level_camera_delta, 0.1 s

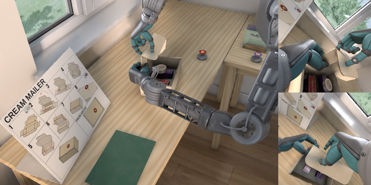R 12 674 1040, 31 95 -10, -91 33 27, 24, tips 15 20 124, 15 75 125, 7 44 74, -10 40 66. L 0 735 1023, 29 15 95, 95 -12 -28, 4, tips 16 -35 123, 21 -52 123, 4 -56 124, -12 -58 122. Base. Camera 873, -2 66 75, 100 2 0

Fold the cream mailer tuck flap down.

R502504501500500500499t501500500i500500500m500500500r499501499 L503506501499500499496t500483494i499503499m500504498r500504498 B500500500
